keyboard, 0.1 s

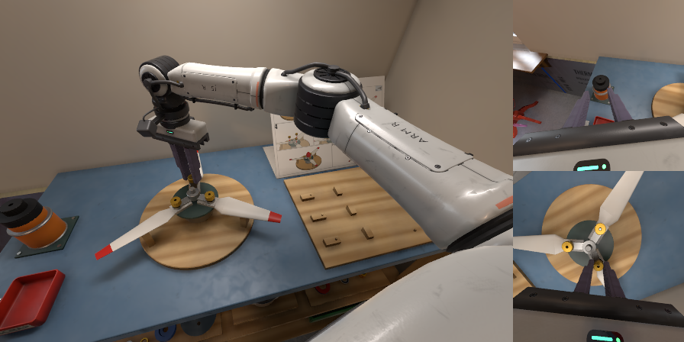R -177 384 406, 0 100 0, -92 0 38, 23. L -490 267 190, -43 67 61, 82 0 58, 43. Base. Head -28 42. Camera 493, 0 67 74, 100 0 0

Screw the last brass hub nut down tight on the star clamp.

R> e6 x23
